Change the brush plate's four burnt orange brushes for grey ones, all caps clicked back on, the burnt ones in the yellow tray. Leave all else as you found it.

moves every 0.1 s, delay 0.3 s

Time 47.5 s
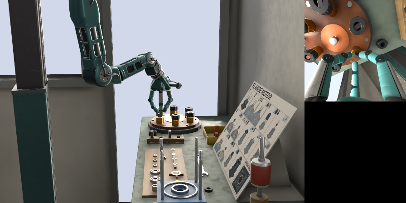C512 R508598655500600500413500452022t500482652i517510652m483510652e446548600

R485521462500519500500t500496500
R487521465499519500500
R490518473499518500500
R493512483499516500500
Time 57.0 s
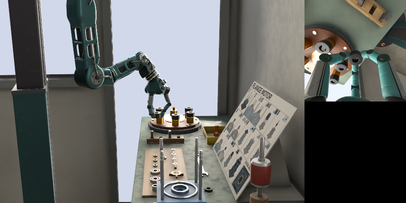C512 R501600638500600500400500501029t500477651i521512652m482511651e438549591

R500518499t500516493i479486488m519490490
R501509500t500505498i492495497m507497497
R500505500t500499500i501500500m499500500
R500503500t500499500
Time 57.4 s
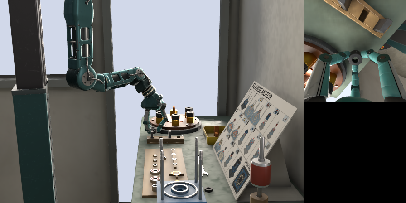C512 R498614631499600500400499501030t500477651i521512652m481511651e433548587

Rt500498500i501501500m499501500
Rt500498500i502501500m498501500
Rt500495500i504502500m495503500
Rt500495500i505503500m494503500
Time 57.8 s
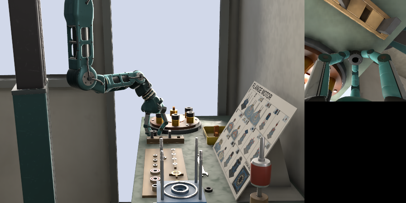C512 R498617631500600500400500501033t500475652i523513652m480512652e433548587

R499496500t500495501i506503501m495503501
R499491500t500495501i505503501
R500486500t500499501i502501501
R501481500t500502500i498499500m501499500
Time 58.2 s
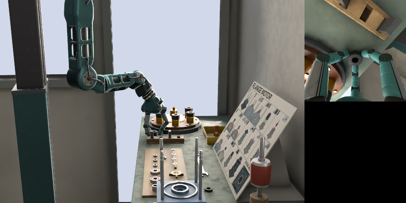C512 R498617631500600500400500501040t500471651i524514652m476514652e433548587

R503471505500498500500t500508500i493496500m507496500
R506461512500495500500t500509500i492495500
R512461525500490500500t500504499i494497498m506497498
R518468536500487500500t500501500i499499500m501499500
